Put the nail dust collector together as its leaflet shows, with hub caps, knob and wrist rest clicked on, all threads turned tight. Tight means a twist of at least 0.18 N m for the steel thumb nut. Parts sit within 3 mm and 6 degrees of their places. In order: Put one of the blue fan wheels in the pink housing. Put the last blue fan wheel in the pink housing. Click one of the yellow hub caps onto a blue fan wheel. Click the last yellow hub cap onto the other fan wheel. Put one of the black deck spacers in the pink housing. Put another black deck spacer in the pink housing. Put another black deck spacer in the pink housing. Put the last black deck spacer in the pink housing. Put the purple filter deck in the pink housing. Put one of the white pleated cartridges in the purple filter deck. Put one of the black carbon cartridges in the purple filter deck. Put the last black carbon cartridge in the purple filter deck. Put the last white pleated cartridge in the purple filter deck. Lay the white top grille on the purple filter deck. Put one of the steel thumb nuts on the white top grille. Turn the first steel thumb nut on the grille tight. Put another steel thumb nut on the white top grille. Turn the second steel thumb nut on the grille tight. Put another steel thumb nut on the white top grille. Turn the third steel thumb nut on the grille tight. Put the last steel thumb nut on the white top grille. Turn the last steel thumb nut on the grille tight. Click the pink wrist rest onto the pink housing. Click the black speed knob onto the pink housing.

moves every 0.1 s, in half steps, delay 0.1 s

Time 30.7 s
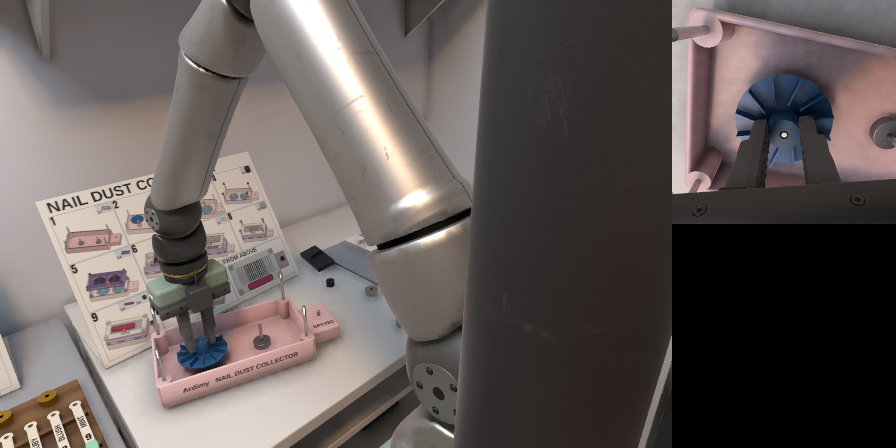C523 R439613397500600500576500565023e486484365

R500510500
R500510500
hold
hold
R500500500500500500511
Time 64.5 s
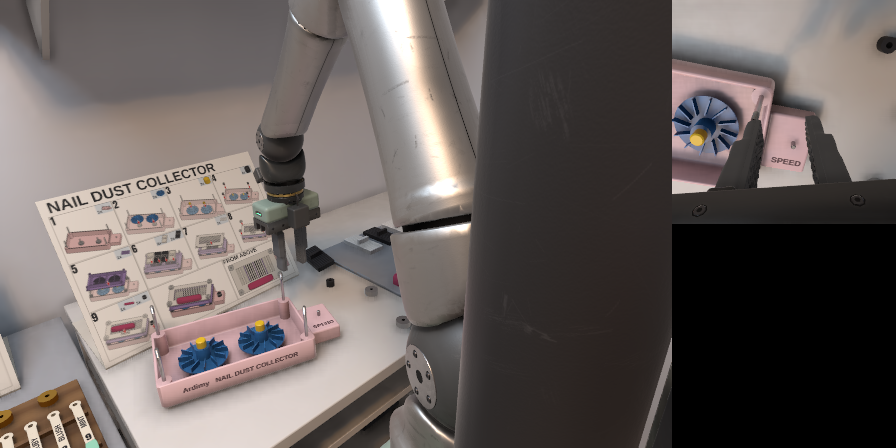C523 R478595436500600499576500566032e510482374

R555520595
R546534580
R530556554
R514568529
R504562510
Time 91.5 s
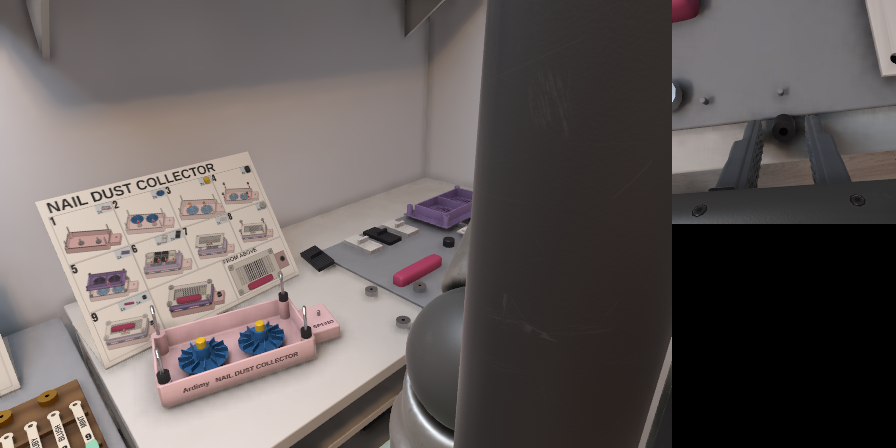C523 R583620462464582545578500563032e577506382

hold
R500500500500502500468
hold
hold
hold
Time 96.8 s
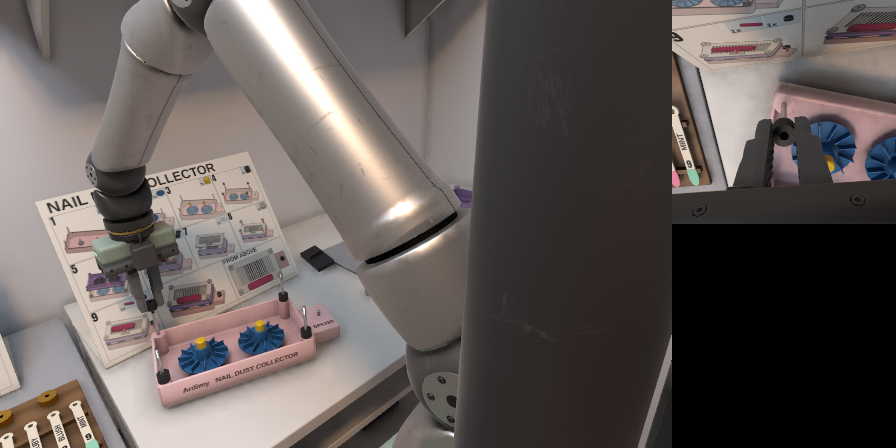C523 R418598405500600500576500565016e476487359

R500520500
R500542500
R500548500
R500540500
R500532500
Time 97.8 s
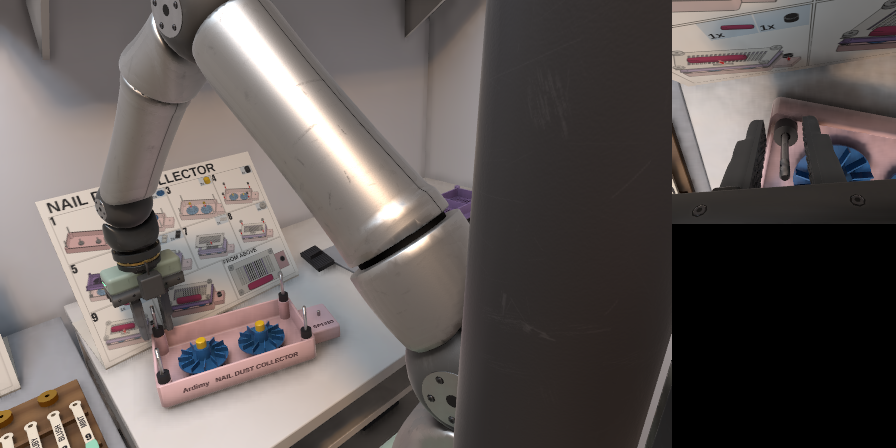C523 R418610405500600500576500565028e472492362

hold
hold
R500480500
R500458500
R500434500
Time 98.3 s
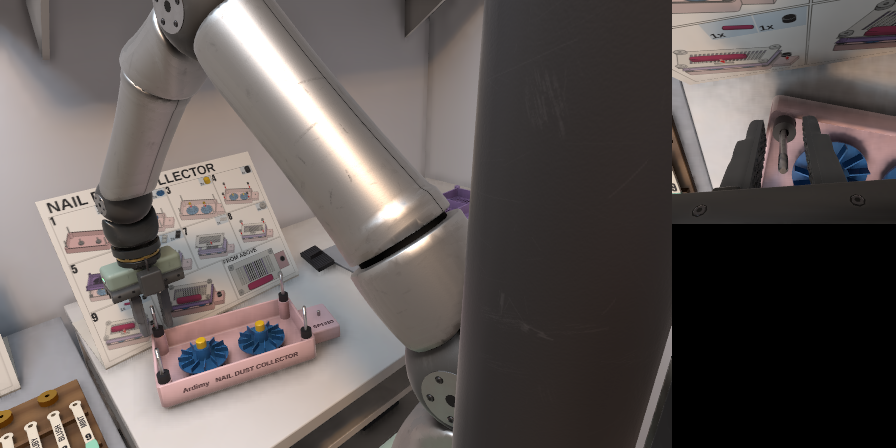C523 R419606405500600500576500565028e473490361

R500422500
R500432500
R500456500
R499480499
R499494499
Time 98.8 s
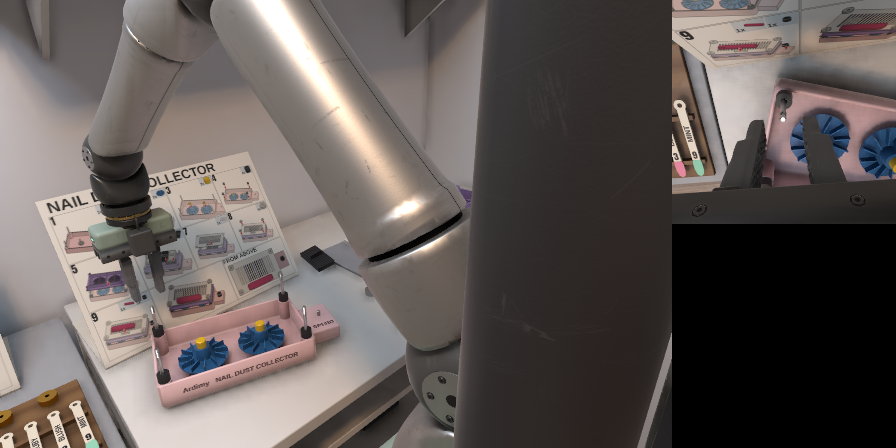C523 R419591405500600500576500565028e479485357

hold
hold
hold
B500494500
B500484500
B500472500
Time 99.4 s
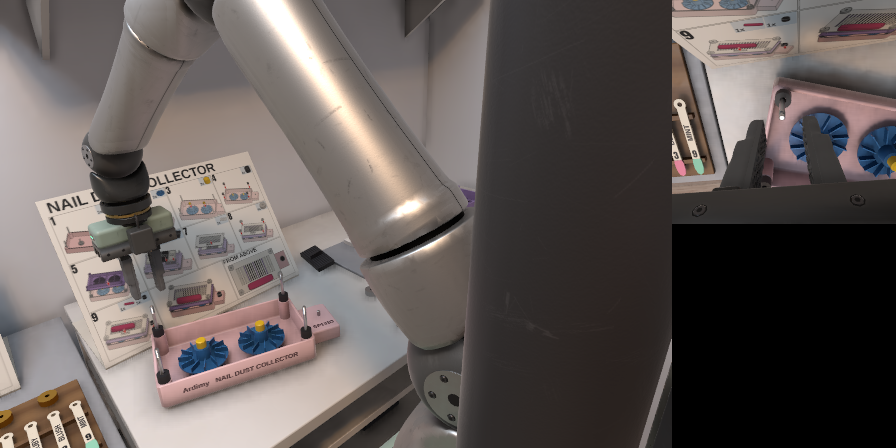C523 R421591407500600500576500565028e481485359

B500462500
R501500501 B500453501
B500446501
B500441500
B500437500
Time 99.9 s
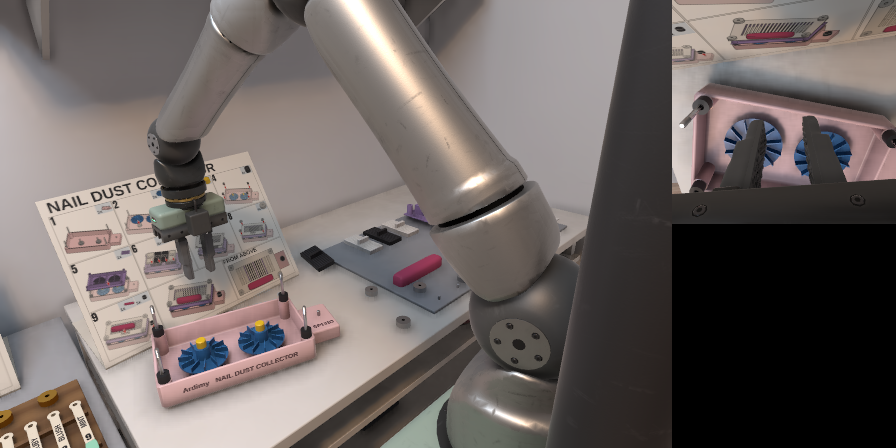C523 R441591424500600500576500565028e501485376

B500436500
B500437501
B500439501
B500444500
B500450500
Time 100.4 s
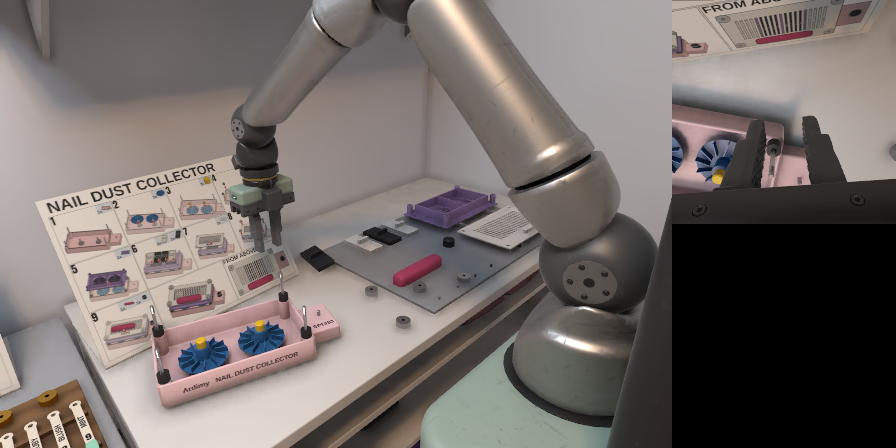C523 R467591447500600500575500566028e527485399

B500458500
B500467500
B500478500
B500489501
hold
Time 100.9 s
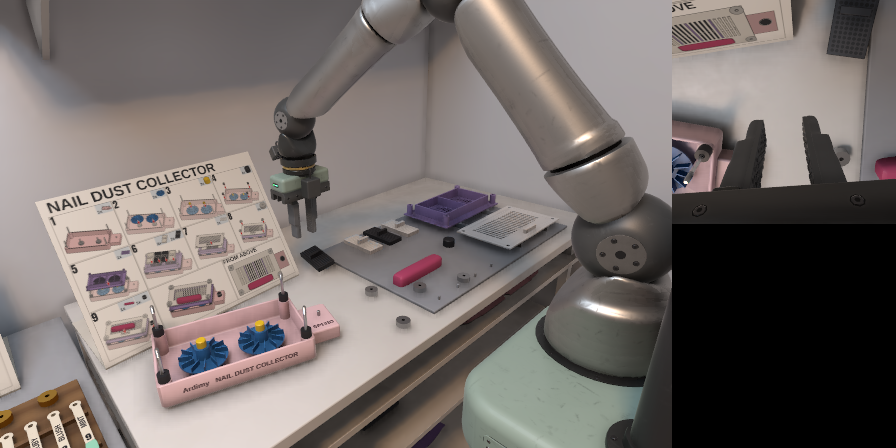C523 R479591457500600500575500566028e539485410

hold
hold
hold
R503500503500500500490
R518500516
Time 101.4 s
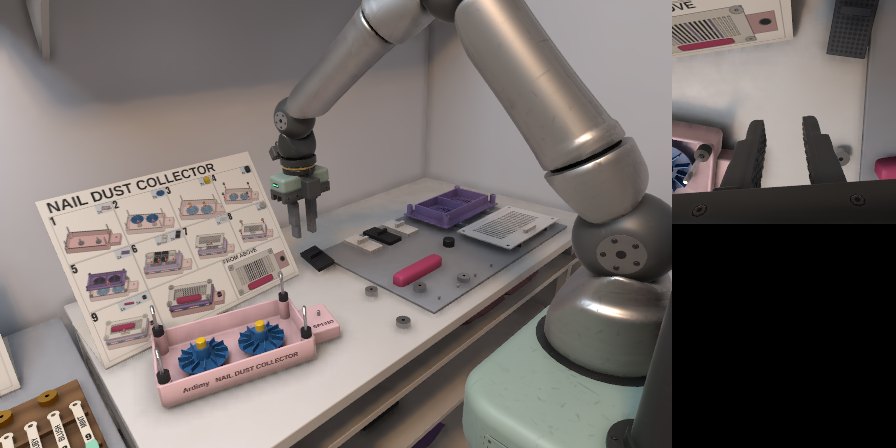C523 R479591457500600500575500566018e539485409

R537500536
R562498559
R582498577
R592498587
R593498588
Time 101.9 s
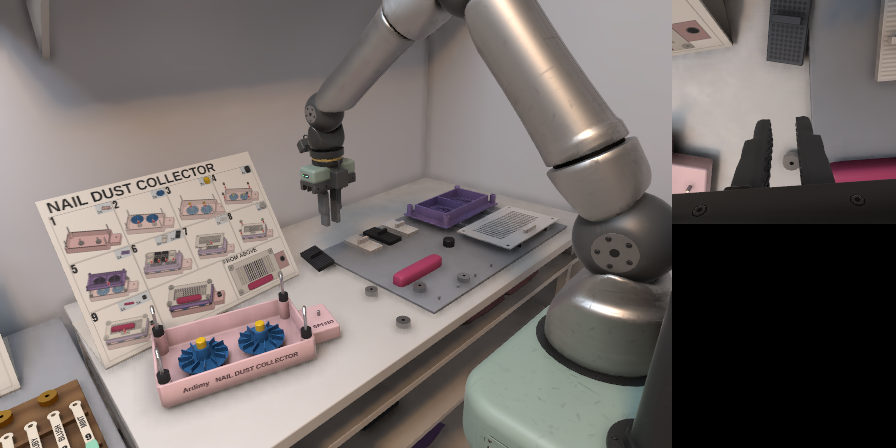C523 R497591474500600500575500566018e547484416

R593498588
R594498590
R594500590
R593500588
R593500588
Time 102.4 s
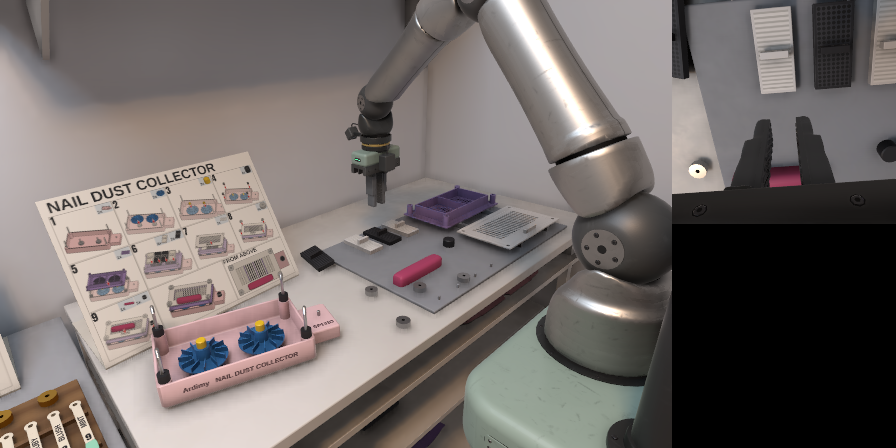C523 R524591498500600500575500566018e556486428

R593498588
R593500588
R593500588
R594498590
R593498588
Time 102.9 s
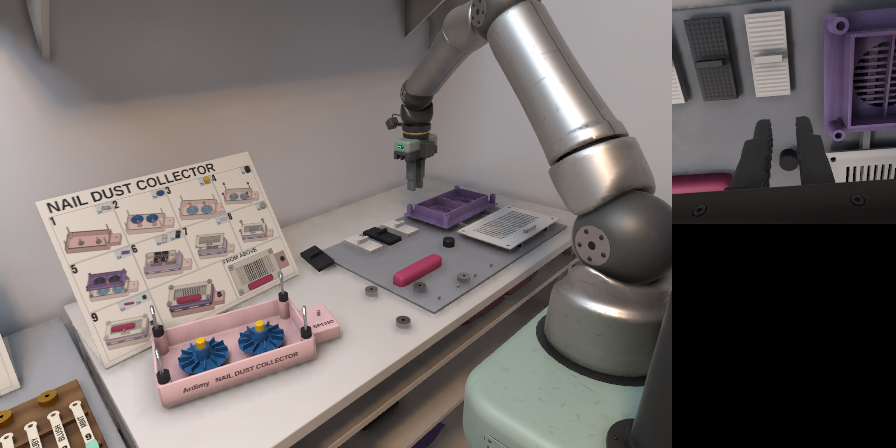C523 R550590523500600500575500566018e566495442

R593500588
R592504587
R583520578
R568536565
R542544540
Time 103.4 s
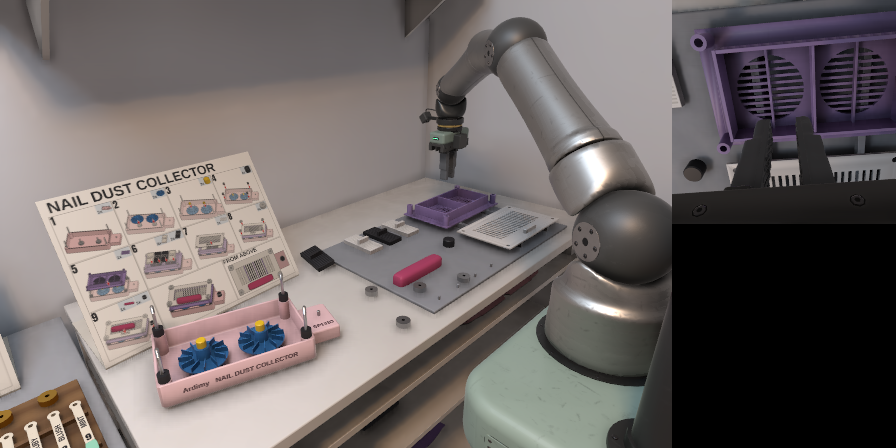C523 R574594545500600499575500566018e577512458

R518542519
R504524504
R501508501
hold
hold
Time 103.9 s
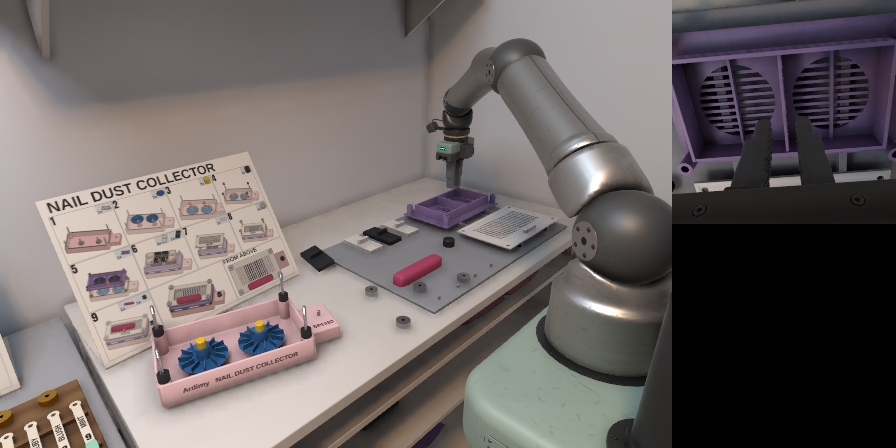C523 R576600547500600500575500566018e578516460

hold
hold
hold
R497500500
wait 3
R501522499
R500544500500502500500
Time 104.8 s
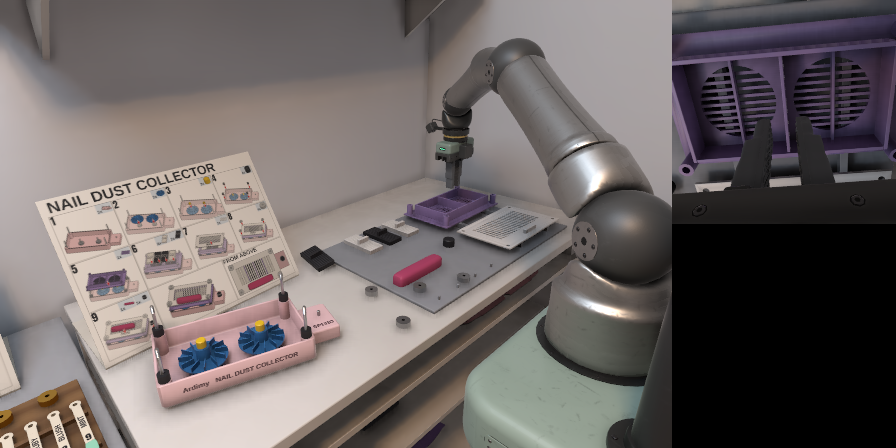C523 R576600547500600500575500566018e578517460

R500550500
R500542500
R501536501
R500532500
R500516500
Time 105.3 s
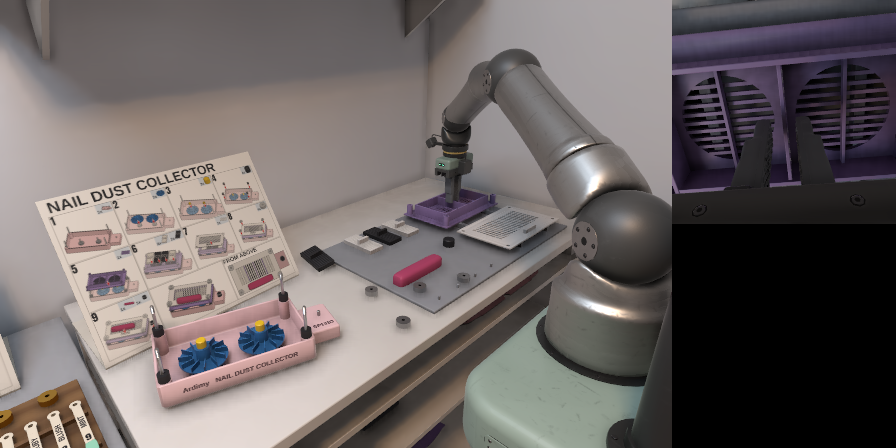C523 R576613547500600500576500565018e578522463

hold
hold
R500500500500500500482
hold
hold
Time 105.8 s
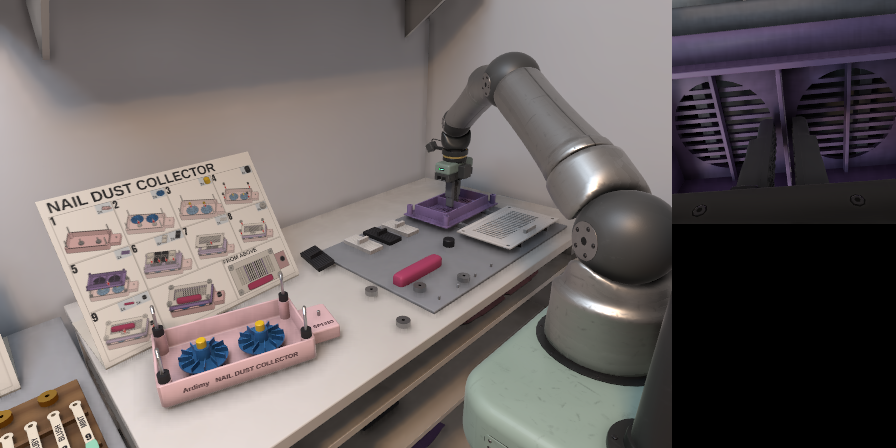C523 R576614547500600500576500565002e578522463

hold
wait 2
R496478496
R488456487
R466444458500502500500
R443446432500504500500
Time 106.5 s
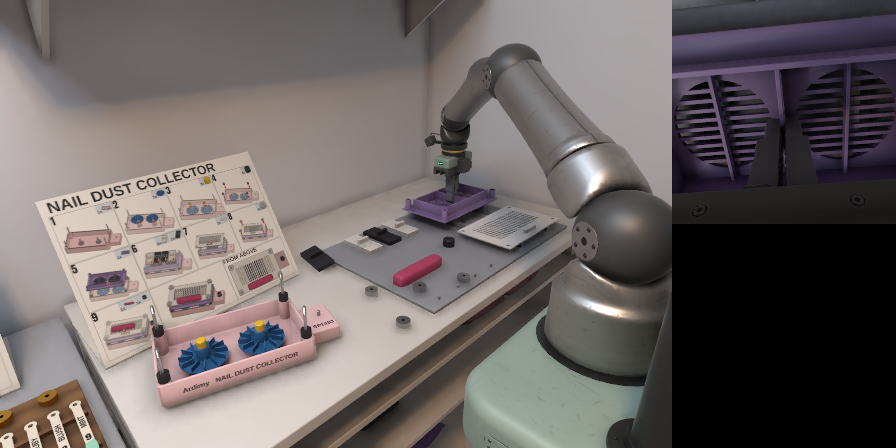C523 R570605541500600500577500564002e576514459

R427458415500504500500
R423476408499506499500
R419484404499506499500
R419484404499504501500
R420484405499504501500
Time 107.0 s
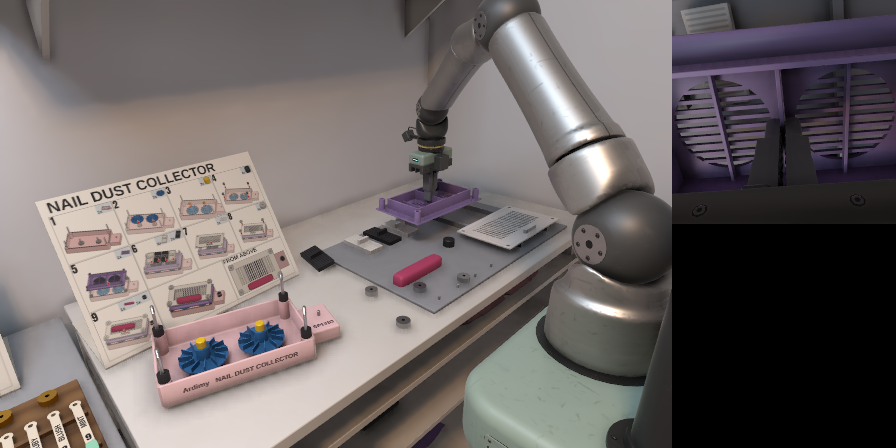C523 R551599518500600501579500561002e566494441

R420484405500506500500
R419484404500506500500
R420484405497504500500
R419484406497504500500
R419484406500506500500
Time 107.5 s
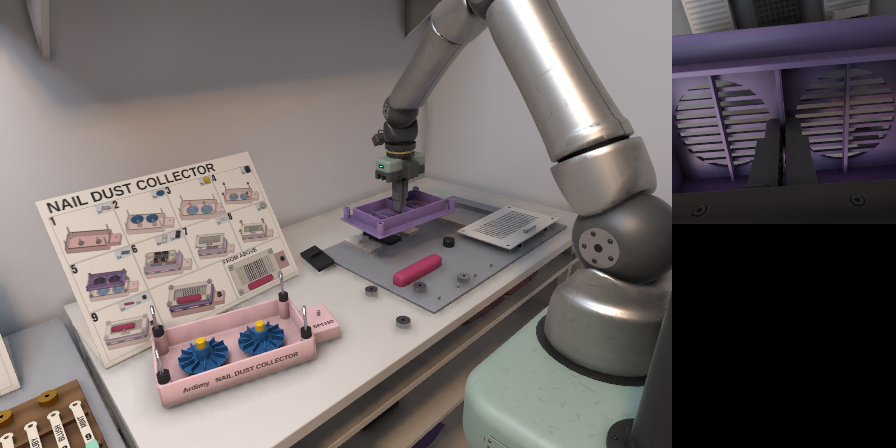C523 R528595491500600500583500556002e557484424

R420484405500506500500
R420484405499504501500
R420486405499504501500
R420484405500506500500
R420484405500506500500
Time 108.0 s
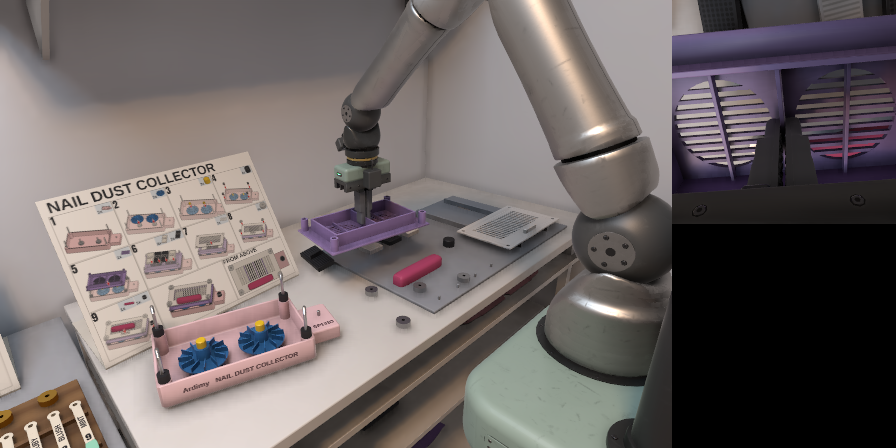C523 R505591465500600500586500552002e552478409

R420484405500504500500
R420486405500504500500
R417484405499504501500
R420484405499504501500
R420484405500506500500
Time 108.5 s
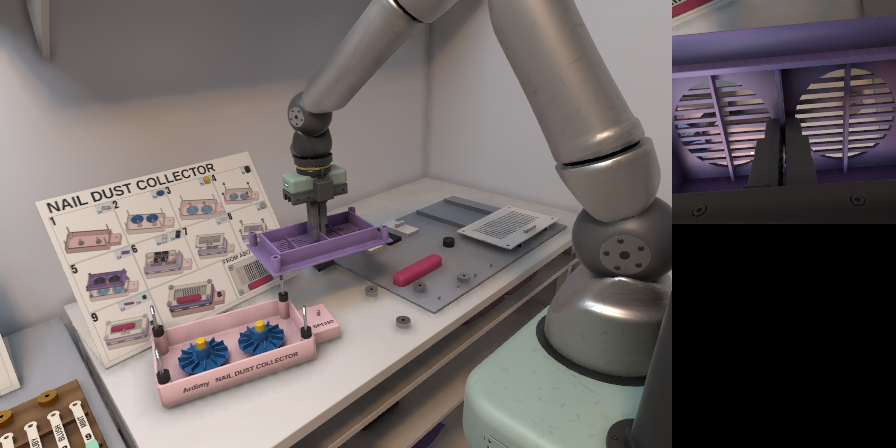C523 R482587439500600500588500548002e545477399

R420484405500506500500
R420486405500504500500
R420486405499504501500
R420490408499506501500
R428506416
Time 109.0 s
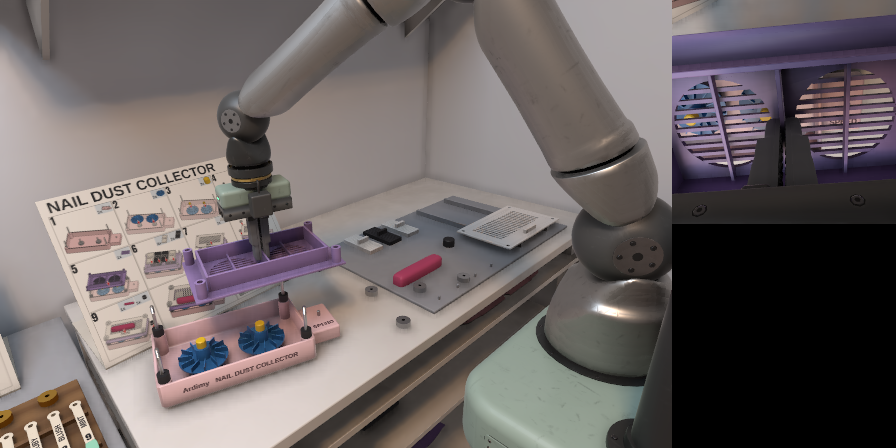C523 R459583413500600500590500543002e535481390

R439524428500504500500
R463536455e462524478
R485538481
R496522496
hold
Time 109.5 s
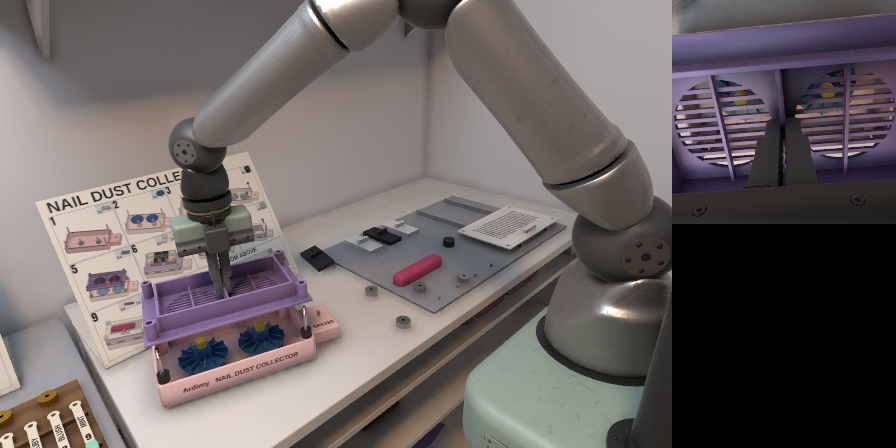C523 R450591402500600500591500541002e526487386

hold
hold
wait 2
R500502500
R503506500
R503510500500498500500
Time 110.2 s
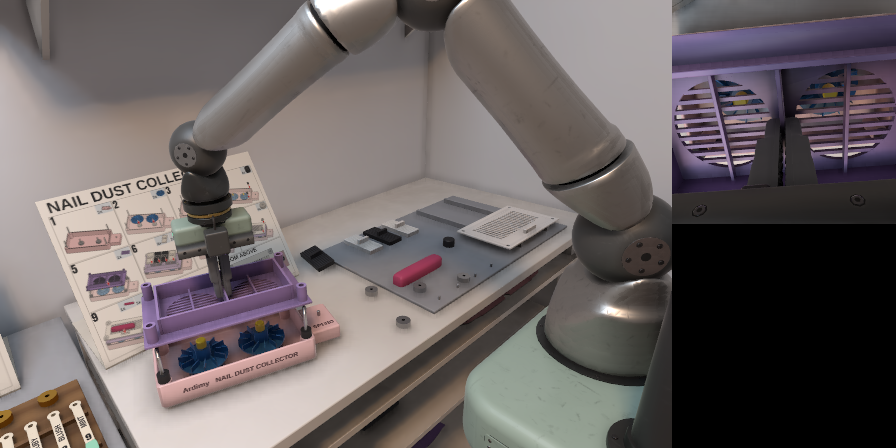C523 R450592402500600500591500541002e526487386

R500510500
R500510500
R500510500
R500510500
R500510500
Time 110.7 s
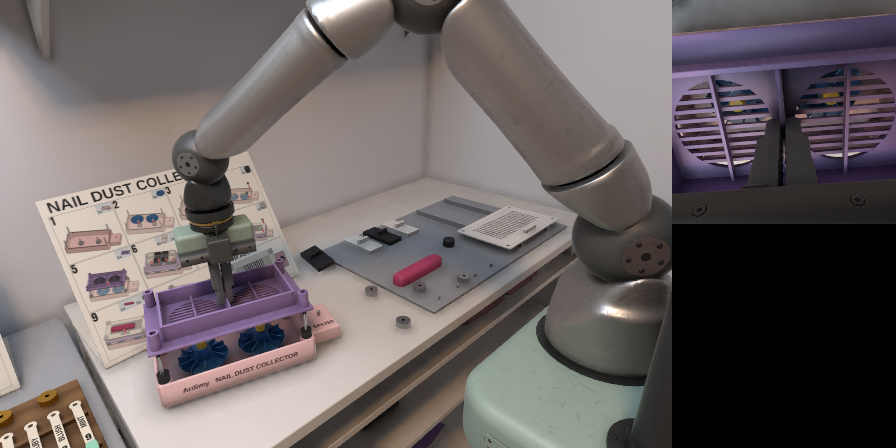C523 R450595402500600500591500542002e525488386

R501510499
R500510500
R500510500
R500510500
R500510500
